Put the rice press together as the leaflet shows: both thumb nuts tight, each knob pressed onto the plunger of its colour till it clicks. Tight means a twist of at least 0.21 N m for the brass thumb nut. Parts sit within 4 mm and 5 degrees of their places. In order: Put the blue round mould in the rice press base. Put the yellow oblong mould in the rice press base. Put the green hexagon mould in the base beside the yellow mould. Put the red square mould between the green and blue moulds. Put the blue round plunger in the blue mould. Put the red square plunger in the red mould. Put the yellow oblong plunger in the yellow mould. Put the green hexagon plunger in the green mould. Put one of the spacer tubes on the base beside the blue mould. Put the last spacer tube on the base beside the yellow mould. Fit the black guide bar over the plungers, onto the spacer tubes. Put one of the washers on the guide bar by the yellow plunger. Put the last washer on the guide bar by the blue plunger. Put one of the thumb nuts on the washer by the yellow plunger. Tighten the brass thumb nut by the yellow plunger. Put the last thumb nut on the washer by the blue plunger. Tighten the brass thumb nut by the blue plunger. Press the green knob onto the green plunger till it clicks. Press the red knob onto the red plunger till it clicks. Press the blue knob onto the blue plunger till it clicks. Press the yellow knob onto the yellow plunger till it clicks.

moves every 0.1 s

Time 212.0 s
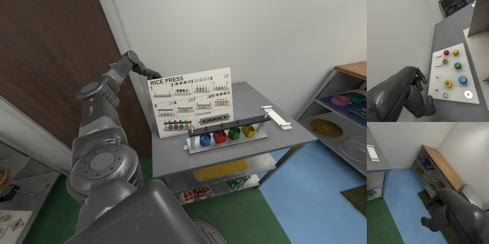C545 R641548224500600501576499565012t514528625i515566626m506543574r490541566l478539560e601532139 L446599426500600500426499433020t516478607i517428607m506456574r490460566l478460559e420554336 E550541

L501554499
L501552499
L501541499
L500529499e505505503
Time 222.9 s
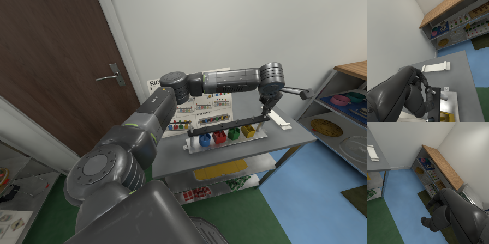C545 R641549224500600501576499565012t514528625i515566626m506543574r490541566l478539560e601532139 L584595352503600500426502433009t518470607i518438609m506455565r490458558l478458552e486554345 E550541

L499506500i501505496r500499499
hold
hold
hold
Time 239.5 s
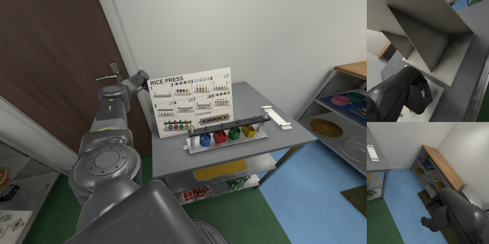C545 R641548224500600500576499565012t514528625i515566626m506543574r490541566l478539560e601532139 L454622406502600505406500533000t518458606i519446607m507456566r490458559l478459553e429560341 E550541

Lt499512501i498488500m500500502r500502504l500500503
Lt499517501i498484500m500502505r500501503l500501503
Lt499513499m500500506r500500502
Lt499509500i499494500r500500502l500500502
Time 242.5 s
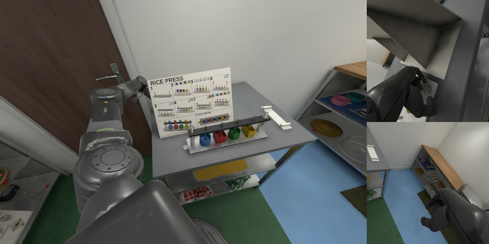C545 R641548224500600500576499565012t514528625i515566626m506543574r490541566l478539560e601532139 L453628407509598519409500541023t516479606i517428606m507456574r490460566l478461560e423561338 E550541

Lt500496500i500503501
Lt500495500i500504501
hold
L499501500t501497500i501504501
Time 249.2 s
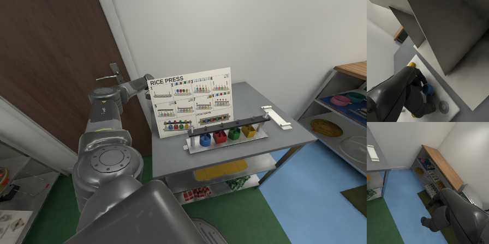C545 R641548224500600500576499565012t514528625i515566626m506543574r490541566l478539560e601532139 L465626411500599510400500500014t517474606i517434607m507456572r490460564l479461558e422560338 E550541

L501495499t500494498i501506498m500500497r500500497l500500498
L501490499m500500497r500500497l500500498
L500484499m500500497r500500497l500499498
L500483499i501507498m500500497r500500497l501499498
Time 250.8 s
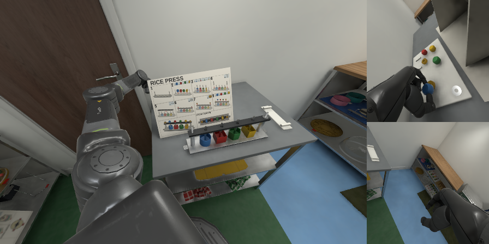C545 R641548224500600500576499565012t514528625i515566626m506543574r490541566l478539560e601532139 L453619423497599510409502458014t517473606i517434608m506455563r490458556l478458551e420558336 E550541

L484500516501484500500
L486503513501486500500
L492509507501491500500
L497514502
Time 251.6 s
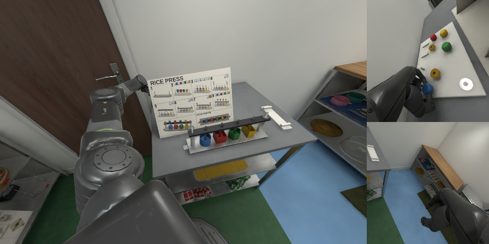C545 R641548224500600500576499565012t514528625i515566626m506543574r490541566l478539560e601532139 L447626429496599510419502441014t517473606i517433608m506455563r490458556l478458551e423561337 E550541

Lt500502500i500499500
Lt500502500i500499499
Lt500503500i500498500
Lt499506500i499494500m500501502r500501501l500501501
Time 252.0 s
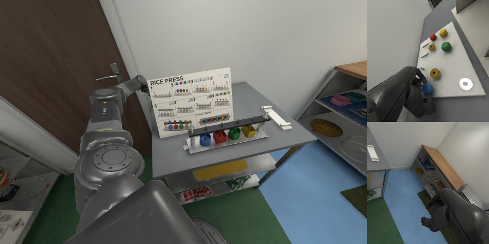C545 R641548224500600500576499565012t514528625i515566626m506543574r490541566l478539560e601532139 L447626429496599510419502441019t517476606i517431608m506455563r490458556l478458551e423561337 E550541

Lt499505500m500501506r501503503l500500503
Lm500502507r500501506l500501504
Lm500501507r500501505l501502506
Lm500500505l501502503
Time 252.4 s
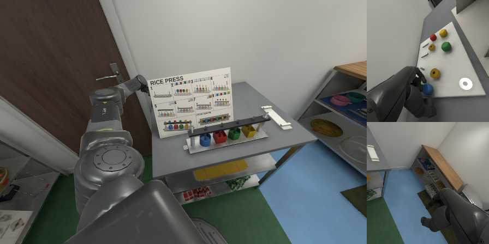C545 R641548224500600500576499565012t514528625i515566626m506543574r490541566l478539560e601532139 L447626429496599510419502441024t516480606i516426608m506457571r490460562l478460557e423561337 E550541

Lm500499504r500500502l500500502
Lr500500502l500500502
Lr500500502
Lr500500502
Ll501501501
L500493499r500500501
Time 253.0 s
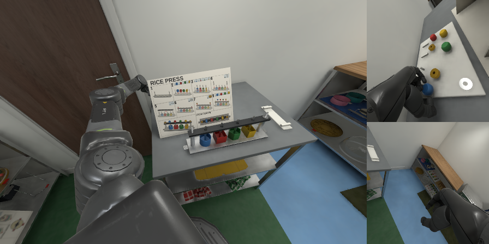C545 R641548224500600500576499565012t514528625i515566626m506543574r490541566l478539560e601532139 L447626429496599510419502441025t516480606i516426608m506456574r490460565l479461559e423561337 E550541

L500484499
L501480496499503500500i500501499
L503482490498507500500t500496499i501505498m500500499r500499499l500500499
L504489484498512500500t500499500i500502500m500501500r500499500l500499500
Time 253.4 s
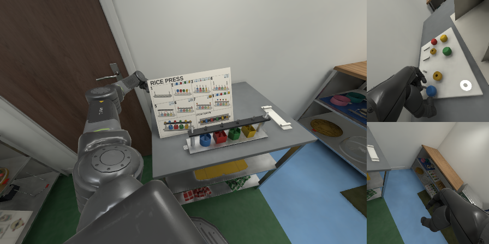C545 R641548224500600500576499565012t514528625i515566626m506543574r490541566l478539560e601532139 L448620427496600509416502445023t516480606i517428607m506456574r490460565l479461560e421559337 E550541

L506495478497516499500t500497500i500503500
L507499475496518499500t501491498i501509497m500500498r500500498l500500498
L507500474496519500500t501499500i500499500m500499500r500500501l500501500
L507500473497520500500
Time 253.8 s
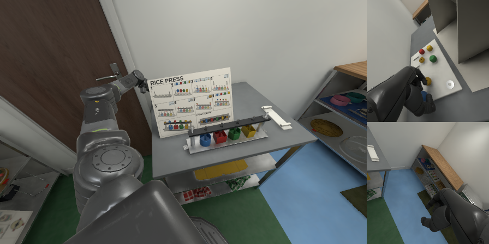C545 R641548224500600500576499565012t514528625i515566626m506543574r490541566l478539560e601532139 L450619417498600505406500467013t517473605i518434606m506456573r490460565l479461559e418558335 E550541

L507500473496519499500i499495502m500500502l500500501
L506501476496518499500
L506503480497515499500
L505504485498511500500
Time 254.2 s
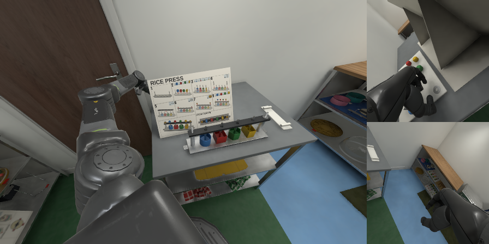C545 R641548224500600500576499565012t514528625i515566626m506543574r490541566l478539560e601532139 L453620408500600501400500492020t517477606i517429608m506456575r490459566l478461560e417557335 E550541

hold
hold
hold
L501505499
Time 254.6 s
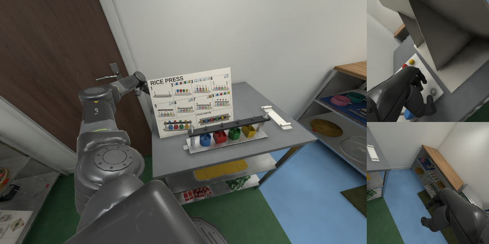C545 R641548224500600500576499565012t514528625i515566626m506543574r490541566l478539560e601532139 L453621406500600500400500497020t517477606i517429608m506456575r490459566l478461560e418558335 E550541

L501512499t500498500i501503499m500500499r500500499l501500499
L501514499t500499500i500501500l501500500
L501511500t500498500i500502500
L501509499t500500501i500500501
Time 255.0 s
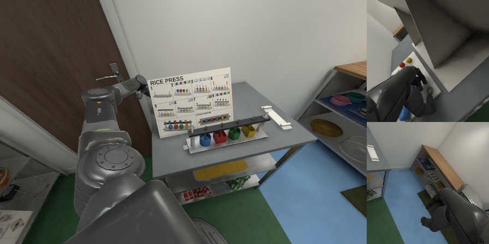C545 R641548224500600500576499565012t514528625i515566626m506543574r490541566l478539560e601532139 L453626406500600500400500497018t517476606i517430607m506456574r490459566l479461559e419559335 E550541

L501507499m500500501
L500504500500500500500t500501500i500499500
L500501500
hold
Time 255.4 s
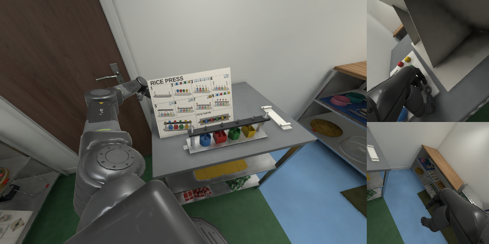C545 R641548224500600501576499565012t514528625i515566626m506543574r490541566l478539560e601532139 L454628406500600500400500497017t517476606i517431607m506456575r490459566l479461559e420560336 E550541

Lt500498500i500502501
Lt500496500i500504501
Li500504501
Lt500496500i500504500
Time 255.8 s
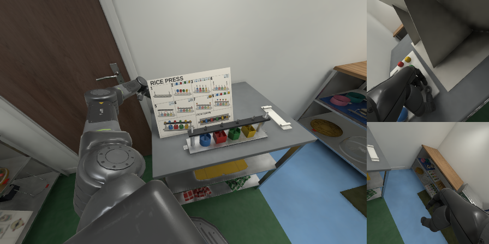C545 R641548224500600500576499565012t514528625i515566626m506543574r490541566l478539560e601532139 L454628406500600500400500497012t517473606i517434607m506456575r490459566l479461559e419560336 E550541

Li500504500
Li500504500
Lt500498500i500504501
Lt500500499i500501500m500500499
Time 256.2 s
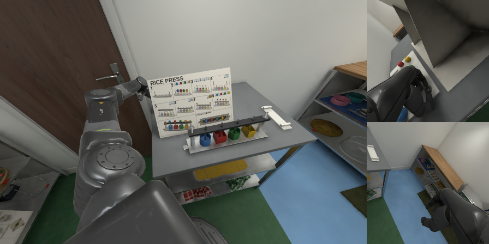C545 R641548224500600501576499565012t514528625i515566626m506543574r490541566l478539560e601532139 L454628406500600500400500496010t517471607i518437608m506456575r490459566l479461559e419560336 E550541

Lt500498499i500502499m500500497r500500497l500500498
hold
L500500499t501496499i501504499m500500497r500500497l501500497
L500497499m500500497r500500497
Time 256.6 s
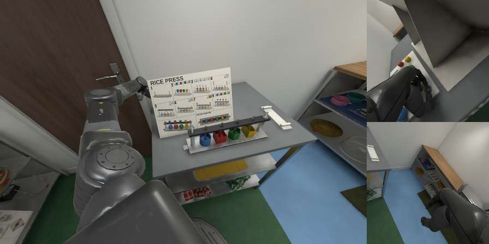C545 R641548224500600500576499565012t514528625i515566626m506543574r490541566l478539560e601532139 L454628406500600500400500497009t517470606i518436607m507456571r490460563l479461557e419560336 E550541

L501494499m500500497l500500498
L501491500i500504499m500500497r500500497l500500498
L500489499
L500487499t500496498m500500497r500499498l500499498
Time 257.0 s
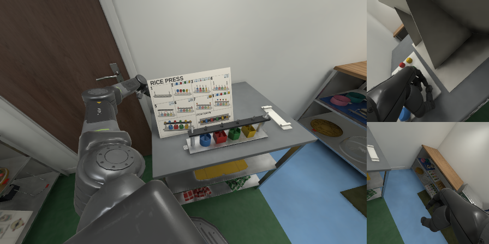C545 R641548224500600500576499565012t514528625i515566626m506543574r490541566l478539560e601532139 L453625406500600500400500497008t518470607i518437608m507456567r490460559l479461554e419559335 E550541

L500486499
L501490499
Li501505498m500499498r499499499l500499499
hold
L500499500
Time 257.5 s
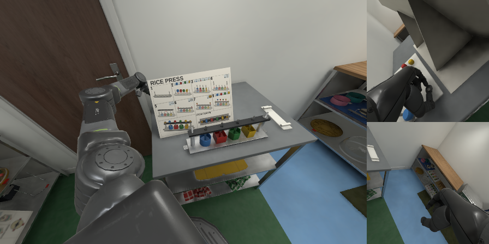C545 R641548224500600500576499565012t514528625i515566626m506543574r490541566l478539560e601532139 L454622406500600500400500497008t518470606i518437608m507456565r490458558l478459553e418558335 E550541

hold
hold
L502484498499501499500
L504468498499502498500
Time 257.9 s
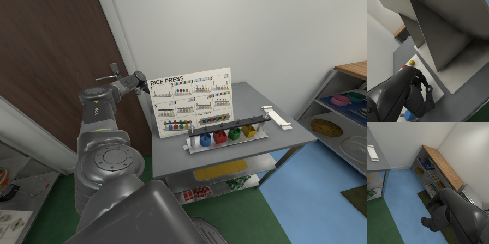C545 R641548224500600500576499565012t514528625i515566626m506543574r490541566l478539560e601532138 L454618406501600499400501497009t518470606i518437608m507455564r490458558l478459552e418558335 E550541

L506453498499502497500
L508446498498503498500
L509443499497505499500
L511441500497506500500
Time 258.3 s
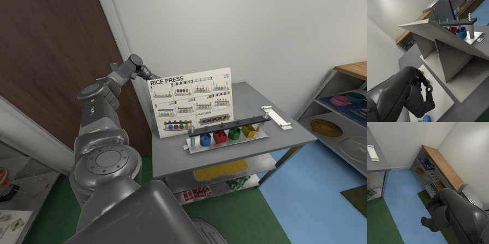C545 R641548224500600500576499565012t514528625i515566626m506543574r490541566l478539560e602532139 L457599405504600497400504502009t518470606i518437608m507455564r490458558l478459552e419555336 E550541

L513442498497507501500
L514443496498508501500
L514443493500510502500e527478512
L515443489502511502500e523477508
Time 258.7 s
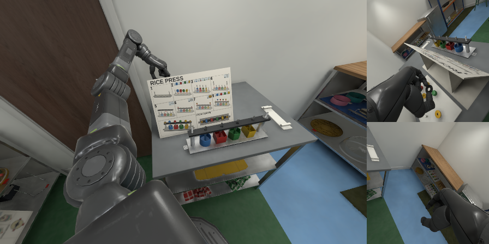C545 R641548224500600500576499565012t514528625i515566626m506543574r490541566l478539560e601532138 L462572403502600495401502515009t518470606i518437608m507455564r490458558l478459552e430550341 E550541

L516446482504512502500t499497499r500499499e512482504
L518452475506514501500e501488500
L520463465506516501500e487495495
L521477456505517501500e481503492
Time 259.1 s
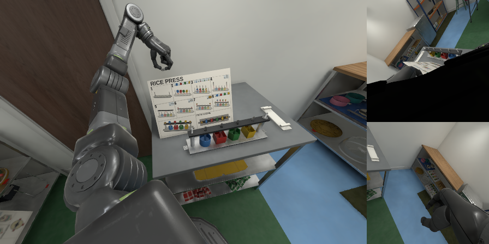C545 R641549224500600500576499565012t514528625i515566626m506543574r490541566l478539560e601532139 L469556395500600502405499533009t517470607i518437608m507455564r490457557l478459552e431545342 E550541

L522495451502516501500e477510492
L522509451499515501500e478512491
L523519452497515501500e480510490
L522523455496514501500
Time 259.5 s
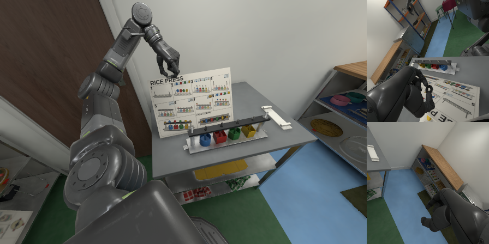C545 R641548224500600501576499565012t514528625i515566626m506543574r490541566l478539560e601532139 L479559373498600504417496555009t517470607i518437608m507455564r490457557l478459552e422548338 E550541

L522528455495514501500
L523531456496515500500
L524533456496516499500
L524533458497517498500
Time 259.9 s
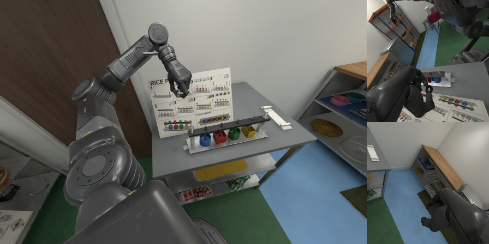C545 R641548224500600500576499565012t514528625i515566626m506543574r490541566l478539560e601532139 L489572355497600500431498572009t517470607i518437608m507455564r490457557l478459552e418551335 E550541

L524534459497517497500
L524535459498517497500
L522533461498516498500
L519531466498513499500
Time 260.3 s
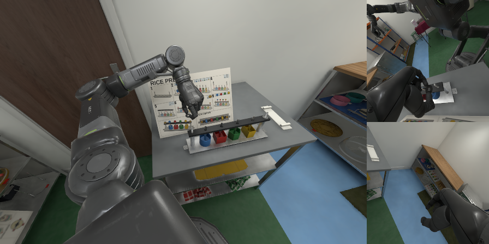C545 R641548224500600500576499565012t514528625i515566626m506543574r490541566l478539560e601532139 L498586338500600499450501587009t517470607i518437608m507455564r490457557l478459552e419553336 E550541

L512527477498508499500
L505523489499504499500
L501513496
L500505499
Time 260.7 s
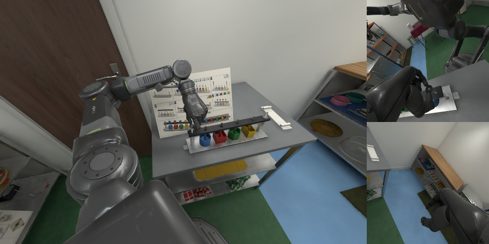C545 R641548224500600500576499565012t514528625i515566626m506543574r490541566l478539560e601532139 L501594334500600498455502589009t517470607i518437608m507455564r490457557l478459552e421554337 E550541

hold
L500499500
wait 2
L500502499501500502500
L499505499501500504500
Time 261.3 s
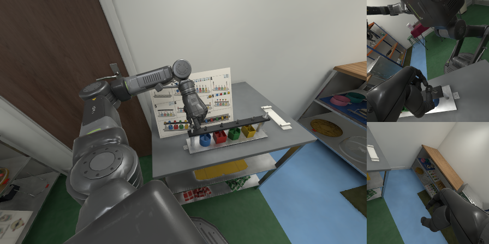C545 R641548224500600501576499565012t514528625i515566626m506543574r490541566l478539560e601532139 L501594334499600498455502589009t517470607i518437608m507455564r490457557l478459552e421554337 E550541

L499507498
L500507499
hold
hold
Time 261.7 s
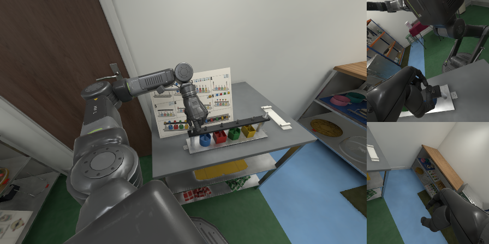C545 R641548224500600500576499565012t514528625i515566626m506543574r490541566l478539560e601532139 L500597334497600498455500589009t517470607i518438608m507455564r490457557l478459552e421555337 E550541

hold
L499504500
L499509500501500500500
L499511499
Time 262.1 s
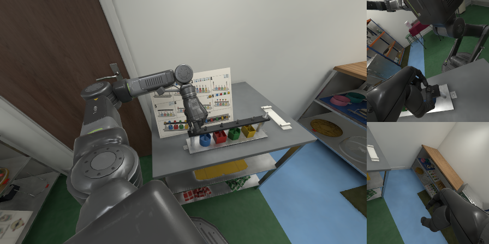C545 R641548224500600501576499565012t514528625i515566626m506543574r490541566l478539560e601532139 L500599334497600499455500589009t517470607i518438608m507455564r490457557l478459552e421555337 E550541

L500510499
L500509500
L500508500
hold
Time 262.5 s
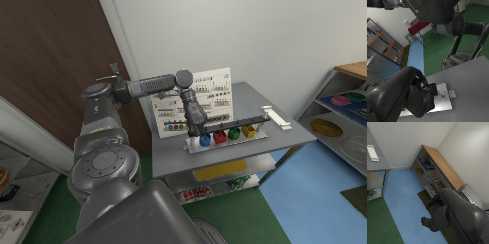C545 R641548224500600501576499565012t514528625i515566626m506543574r490541566l478539560e601532139 L500603334497600499455499589009t517470607i518438608m507455564r490457557l478459552e421556337 E550541

L500501500
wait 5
L499500500
hold
hold
L500500500
hold
Lt501498499i501504498
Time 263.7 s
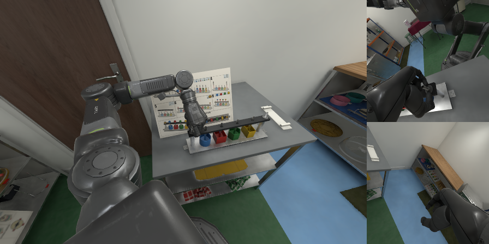C545 R641548224500600501576499565012t514528625i515566626m506543574r490541566l478539560e601532139 L500603334497600499455499589009t517470607i518437608m507455564r490457557l478459552e421556337 E550541

Lt500499499i500501499
Lt500501500i500499500
Lt500502500
Lt500503500i500498500
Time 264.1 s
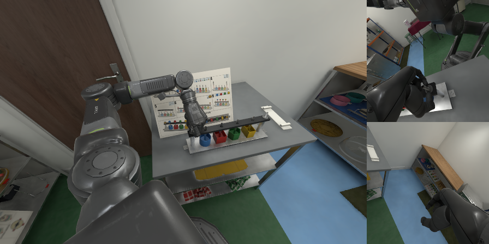C545 R641548224500600501576499565012t514528625i515566626m506543574r490541566l478539560e601532139 L500603334497600499455499589010t517471607i518437608m507455564r490457557l478459552e421556337 E550541

Lt499503500i499497500
Lt499505500i499493500m500500502r500501501l500500501
Li499491500m500501505r500502504l500500503
Lt500503500i499492500m500500506r500501504
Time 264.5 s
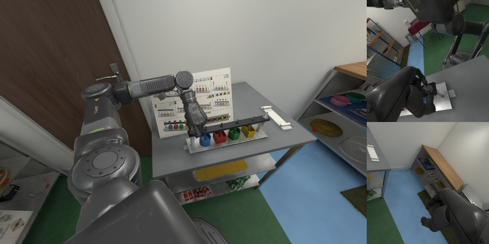C545 R641548224500600501576499565012t514528625i515566626m506543574r490541566l478539560e601532139 L500603334497600499455499589018t516476607i517430608m507456566r490459559l478459554e421556337 E550541

Li499497500m500500506l500500503
Li500501500m500500505r500500502l501502503
Lr500500502l501502503
Li500502500r500500502l501501503
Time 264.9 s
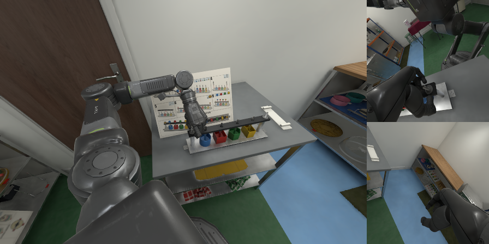C545 R641548224500600501576499565012t514528625i515566626m506543574r490541566l478539560e601532139 L500603334497600499455499589021t517477607i517428608m507456573r490459562l478460557e421556337 E550541

Lm500500501r500500502
Lr500500502
hold
L500495500r500501501
L500486500r500501501
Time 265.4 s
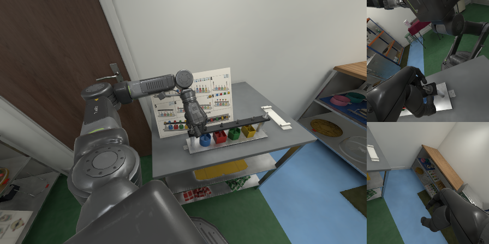C545 R641548224500600500576499565012t514528625i515566626m506543574r490541566l478539560e601532139 L500602334497600499455499589020t516477607i517429608m507456574r490460565l479461559e421556337 E550541

L500477500
L500471499
L500472499e502494502
L500477500e503494502
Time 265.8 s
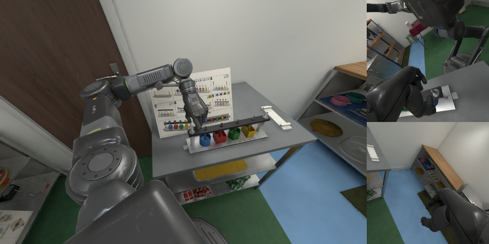C545 R641548224500600500576499565012t514528625i515566626m506543574r490541566l478539560e601532139 L500591334497600499455499589020t516477607i517429608m507456574r490460566l479461559e421554338 E550541

L500486500500500501500
L500494500
hold
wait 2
Lt500501501i500499502m500500501
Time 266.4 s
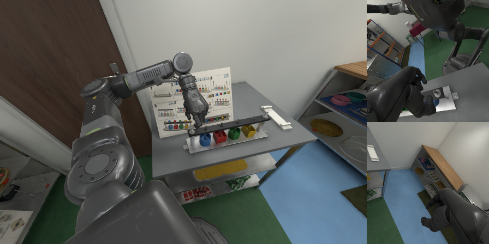C545 R641548224500600501576499565012t514528625i515566626m506543574r490541566l478539560e601532139 L500589334496600499455499589020t516477607i517429608m507456574r490460566l479461559e422553338 E550541

Lt501505508i500492510m499500511
Lt502517516i501479517m498486535
Lt499528515i504471513m499463546
Lt500527507i505479505m501443535
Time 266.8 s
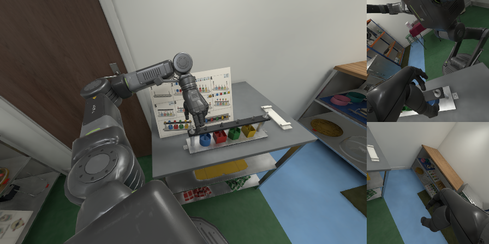C545 R641548224500600501576499565012t514528625i515566626m506543574r490541566l478539560e601532139 L500589334496600499455499589056t518495623i518406625m505442611r490460566l479461559e422553338 E550541

Lt498517500i506491500m502459516
Lt498508499i504496499m501475502
Lm500489499
hold
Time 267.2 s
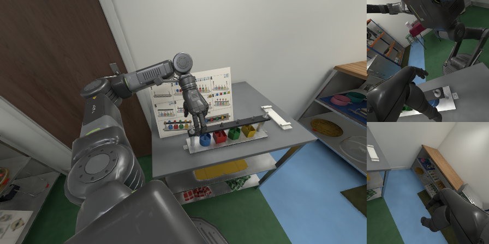C545 R641548224500600500576499565012t514528625i515566626m506543574r490541566l478539560e601532139 L500589334496600499455499589096t515513623i524395624m506397626r490460566l479461559e422553338 E550541

Li500499500
L499495506499498500500t500493502i500509501m500506500
L497487517498494501500t500487501i500515501m500512500
L494477528498489502500t500485501i500513500m500512500
